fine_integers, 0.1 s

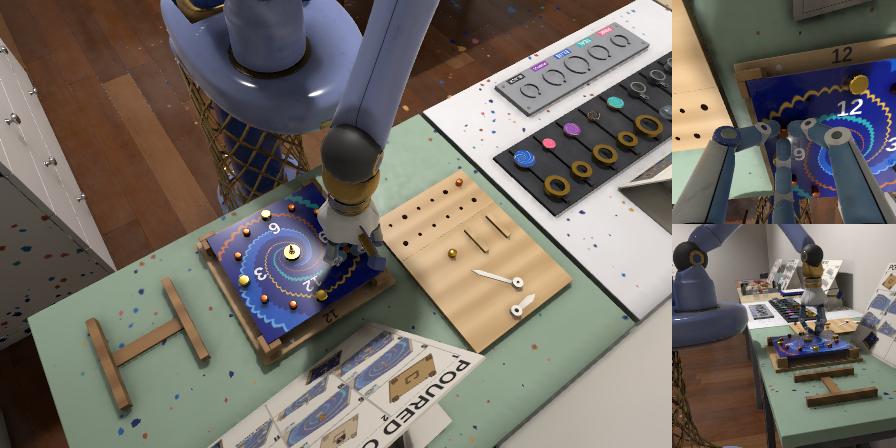R 455 -87 57, 1 0 -100, -62 -78 -1, 12, tips 0 -14 145, 11 7 144, -14 7 145. Base. Camera 721 -294 715, -41 29 -86, 55 83 1
45488,-8671,5665,-29617,10323,-78,1244,0,-1381,14498,1134,716,14444,-1368,717,14488,0,0,0

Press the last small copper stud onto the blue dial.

45404,-8227,7241,-29662,10193,-76,1258,0,-1481,14498,1060,699,14464,-1324,713,14460,1,2,0
